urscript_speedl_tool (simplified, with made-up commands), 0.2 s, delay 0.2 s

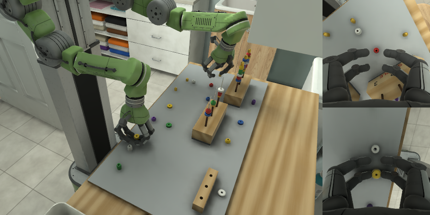R -93 629 568, -6 98 -18, -94 0 35, 16, tips 18 -16 130, 18 16 130, -18 16 132, -18 -17 132. L 233 559 902, -13 96 26, 89 1 45, 26, tips 18 21 131, 18 -21 130, -18 -21 131, -18 20 130. Base. Camera 649, 0 64 77, 100 0 0

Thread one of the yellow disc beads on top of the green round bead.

right: speedl(in_tool([-0.006, -0.056, -0.194, 0.00, 0.00, 0.00]), a=5)
right: rq_move(224)
right: set_thumb([0.000, 0.000, 0.000])
right: set_index([0.000, 0.000, 0.000])
right: set_middle([0.000, -0.005, -0.004])
right: set_ring([0.000, 0.000, 0.000])
left: speedl(in_tool([0.002, -0.001, -0.001, 0.00, 0.00, 0.00]), a=5)
left: rq_move(203)
left: set_thumb([0.000, 0.000, 0.000])
left: set_index([0.000, 0.000, 0.000])
left: set_middle([0.000, 0.000, 0.000])
left: set_ring([0.000, 0.000, 0.000])
set_base([0.000, 0.000, 0.00])
